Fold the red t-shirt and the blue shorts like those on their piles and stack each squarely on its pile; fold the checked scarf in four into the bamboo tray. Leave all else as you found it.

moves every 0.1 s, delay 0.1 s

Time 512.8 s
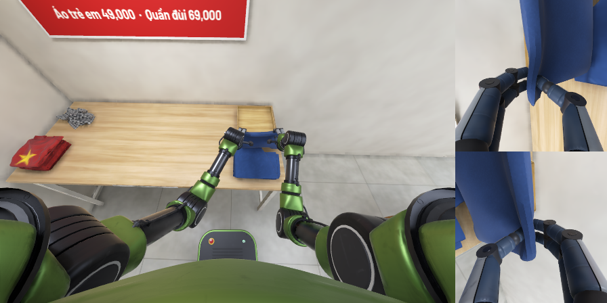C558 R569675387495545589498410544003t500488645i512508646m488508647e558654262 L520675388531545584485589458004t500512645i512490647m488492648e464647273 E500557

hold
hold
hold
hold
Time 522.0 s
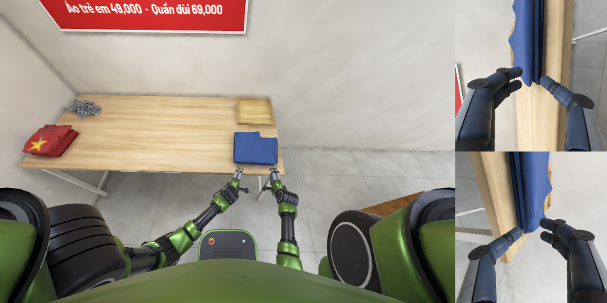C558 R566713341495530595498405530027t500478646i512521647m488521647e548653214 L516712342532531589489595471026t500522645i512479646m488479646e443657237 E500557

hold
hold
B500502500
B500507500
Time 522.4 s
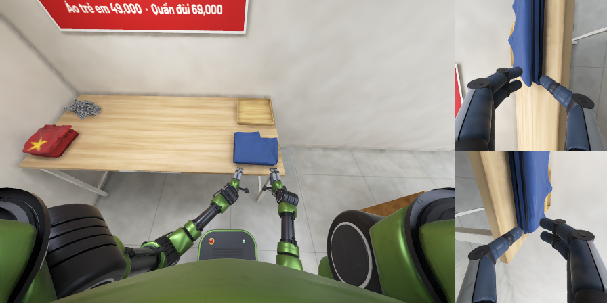C558 R566712341495530595498405530027t500478646i512521647m488521647e548653214 L516712342533531589489595471026t500522645i512479646m488479646e443657237 E500557

B500512500
B501517500
B501522500
B501527500
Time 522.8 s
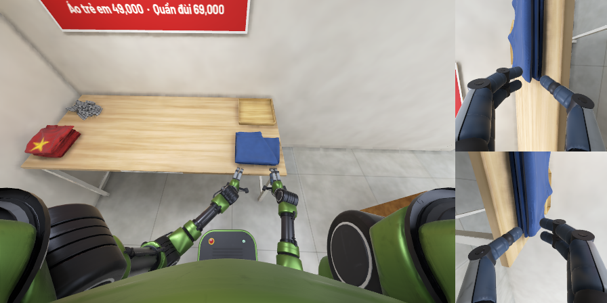C558 R565713341495530595499405530027t500478646i512521647m488521647e547653214 L516712342532531589489595471026t500522645i512479646m488479646e441657237 E500557

B501531499
B501535499
B501539500
B501543500
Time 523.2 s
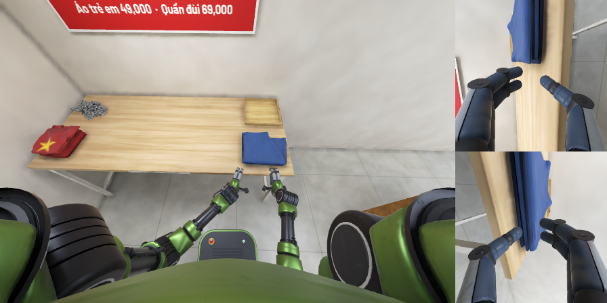C558 R565713341495530595498405530027t500478646i512521647m488521647e548653214 L516712342532531589489595471026t500522645i512479646m488479646e442657237 E500557

B501547499
B501551499
B502555500
B502558500
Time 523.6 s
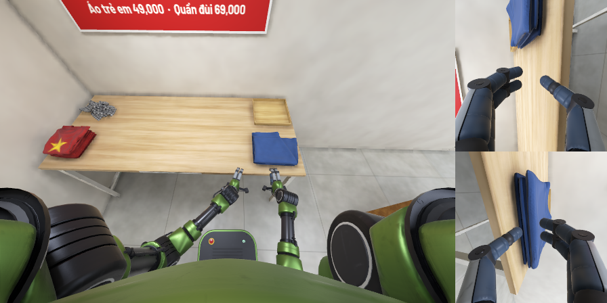C558 R565713341495530595499405530027t500478646i512521647m488521647e548653214 L516712342532531589489595471026t500522645i512479646m488479646e442657237 E500557

B502561499
B502564499
B502567499
B502568499
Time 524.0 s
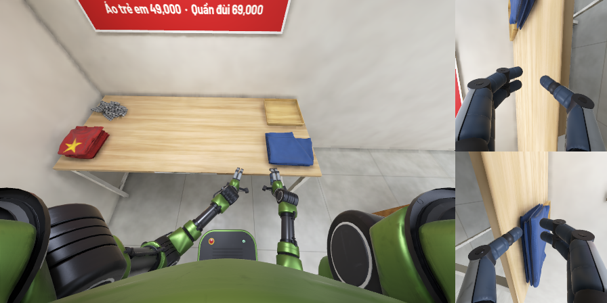C558 R565713341495530595499405530027t500478646i512521647m488521647e548653214 L516712342532531589489595471026t500522645i512479646m488479646e442657237 E500557

B502570500
B502572500
B502573499
B502574499
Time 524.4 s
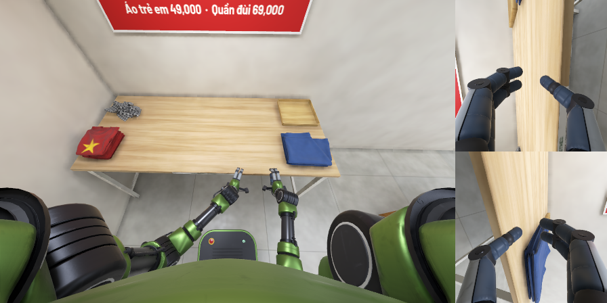C558 R565713341495530595498405530027t500478646i512521647m488521647e548653214 L516712342532531589489595471026t500522645i512479646m488479646e442657237 E500557

B502575499
B502575499
B502574499
B502574500
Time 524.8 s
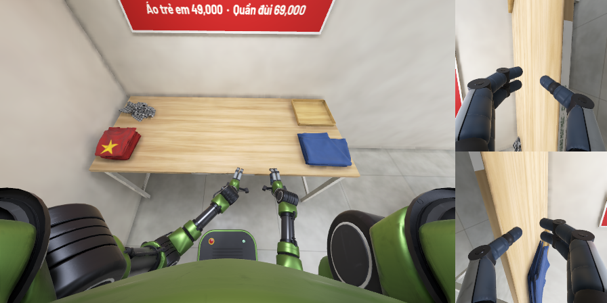C558 R566712341495530595498405530027t500478646i512521647m488521647e548653214 L517712342533531589489595471026t500522645i512479646m488479646e443657237 E500557

B502574500
B503573499
B503571499
B502570499
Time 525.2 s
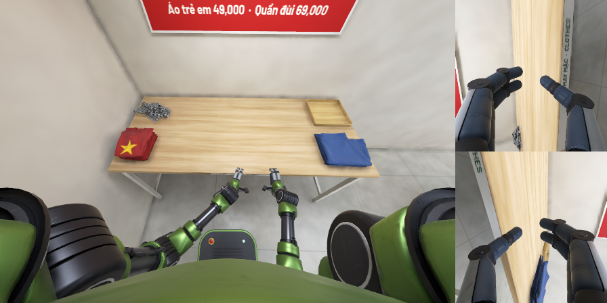C558 R566712341495530595498405530027t500478646i512521647m488521647e548653214 L517712342533531589489595471026t500522645i512479646m488479646e443657237 E500557

B502568499
B502565499
B502563500
B501560500
